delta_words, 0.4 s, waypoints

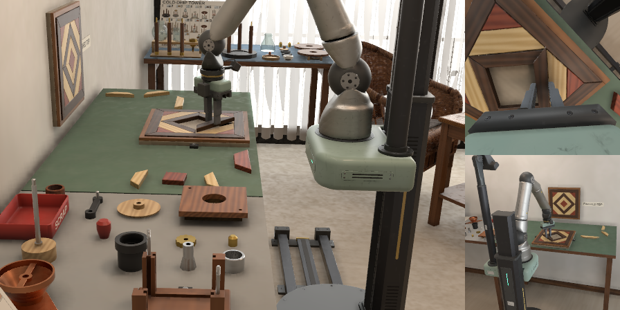R -42 521 1811, 3 100 3, 71 -1 -70, 24. Base. Camera 569, 1 33 94, 100 -3 0

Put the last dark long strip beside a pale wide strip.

R left 3 down 6 near 5 tipaway 1 close 24 B500500500
